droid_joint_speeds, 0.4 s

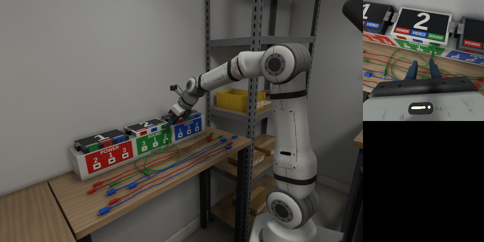R joints 26 4 107 23 34 -37, 577 -199 160, 61 -6 -79, -7 -100 2, 31. Torso joints 309. Camera 94 611 481, 44 -84 -31, -89 -45 -5

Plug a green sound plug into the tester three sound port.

[0.00, 0.05, -0.14, 0.38, 0.61, -1.08, 0.72, 0.000]
